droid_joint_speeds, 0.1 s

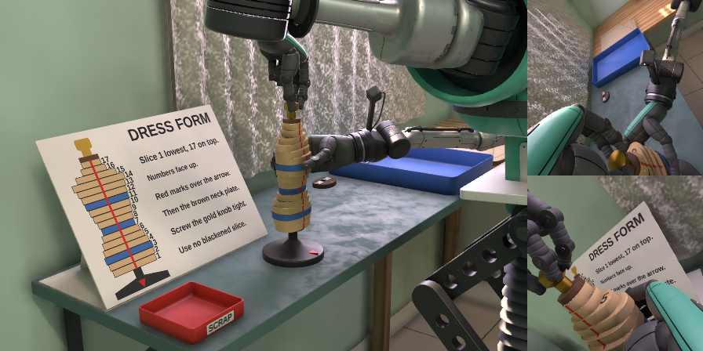R joints 21 35 -55 117 9 -15 108, 404 104 188, -1 99 -17, 100 1 -1, 51, tips 15 13 124, 21 78 125, 4 79 125, -12 78 122, -27 78 110. L joints 115 61 -103 120 114 -54 -23, 406 95 298, 1 0 -100, -24 97 0, 15, tips 20 -31 124, 24 -60 126, 4 -62 125, -10 -41 57, -21 -40 52. Torso joints 279. Camera -295 1054 496, 60 -75 -27, -78 -62 -2

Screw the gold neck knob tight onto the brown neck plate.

[0.00, 0.00, 0.00, 0.00, 0.00, 0.00, 0.00, 0.63, 0.000, 0.000, 0.000, 0.000, 0.000, 0.000, 0.000, 0.000, 0.000, 0.000, 0.000, 0.000, 0.000, 0.000, 0.000, 0.00, 0.00, 0.00, 0.00, 0.00, 0.00, 0.00, 1.00, 0.000, 0.000, 0.000, 0.000, 0.000, 0.000, 0.000, 0.000, 0.000, 0.000, 0.000, 0.000, 0.000, 0.000, 0.000, 0.000]
